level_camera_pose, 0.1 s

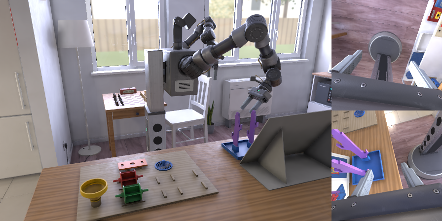R 409 373 1169, -66 73 -19, -28 0 96, 66. L 323 297 1706, 0 100 0, 21 0 -98, 110. Base. Camera 1384, -1 30 95, 100 2 0
R602593542434573481472500596066 L581574677500600500521500402110 B500500500

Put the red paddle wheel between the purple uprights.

B481500499
